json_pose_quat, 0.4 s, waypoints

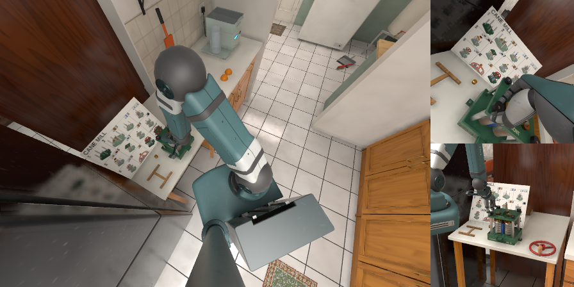R 416 255 185, 6 -4 -100, 77 64 2, 15, tips 17 26 125, 15 67 125, 7 45 69. Base. Camera -2 151 929, 41 -15 -90, -35 -94 0
{"arm": {"position": [0.416, 0.255, 0.185], "rotation": [0.037, 0.427, 0.904, -0.006], "gripper": 0.015, "thumb": [0.017, 0.026, 0.125], "index": [0.015, 0.067, 0.125], "middle": [0.007, 0.045, 0.069]}, "base": [0.000, 0.000, 0.000]}

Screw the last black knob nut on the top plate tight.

{"arm": {"position": [0.416, 0.255, 0.186], "rotation": [0.037, 0.422, 0.906, -0.009], "gripper": 0.010, "thumb": [-0.001, 0.031, 0.125], "index": [0.032, 0.063, 0.125]}}
